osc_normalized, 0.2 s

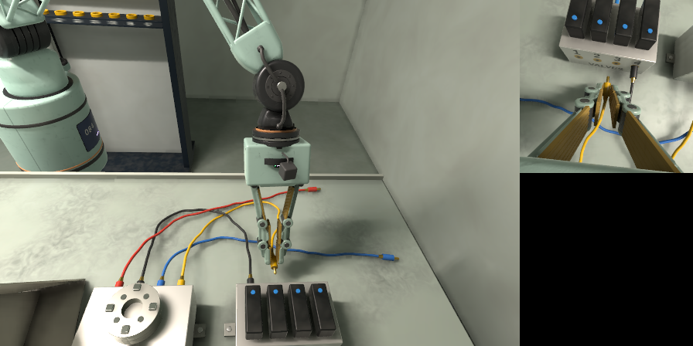R 764 -596 74, 3 -41 -91, -100 -4 -1, 14. Camera 683 -938 599, 8 75 -66, 100 -6 6

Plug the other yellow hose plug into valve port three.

[-0.042, -0.078, -0.018, -0.006, 0.004, -0.021, 1.00]
